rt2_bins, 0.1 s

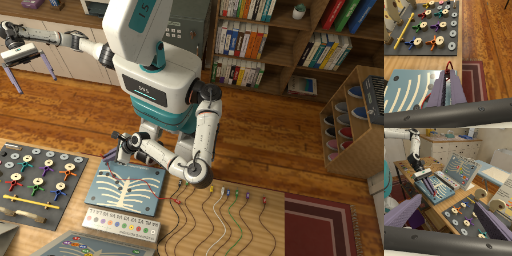R 309 -431 352, 42 79 -44, 88 -47 0, 128. L 378 -104 92, 34 -64 -69, -88 -47 0, 11. Base. Camera 639 459 1145, -48 -24 -84, -47 88 2

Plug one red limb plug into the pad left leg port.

0 128 128 128 128 128 128 0 128 128 129 128 128 124 254 128 128 128
